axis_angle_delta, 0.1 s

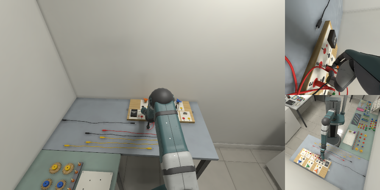R 711 -192 55, 36 -63 -69, 88 48 3, 0, tips 18 35 106, 19 56 108, 7 45 62. Base. Camera 20 141 873, 72 -29 -63, -37 -93 0

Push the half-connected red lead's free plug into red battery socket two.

position: 0.0 0.1 -0.5; rotation: -0.63 -0.64 0.44 0.3; gripper: 0.0; thumb: 0.1 0.6 -0.3; index: 0.1 -0.6 -0.3; middle: 0.0 0.0 0.1
base: 0.0 0.0 0.0
